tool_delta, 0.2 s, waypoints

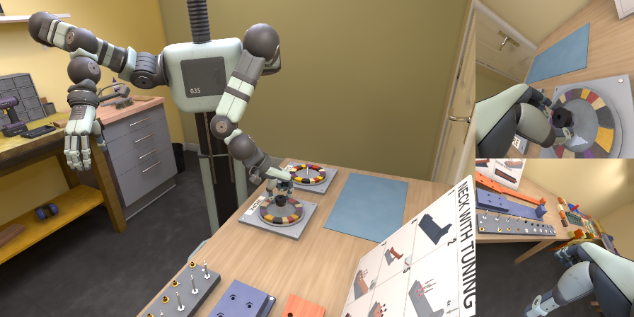R -357 254 602, 0 100 0, 1 0 -100, 81, tips 13 -10 103, 18 89 104, 3 90 105, -11 90 102. L 81 471 692, 0 100 0, -96 0 -28, 19, tips 12 -16 104, 12 -58 105, 5 -37 62, -8 -34 55. Base. Camera 526, -4 43 90, 100 9 0

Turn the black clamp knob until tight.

R500500500500500500500 L501499500499501547498t500499500i500502499m500500500r500500500
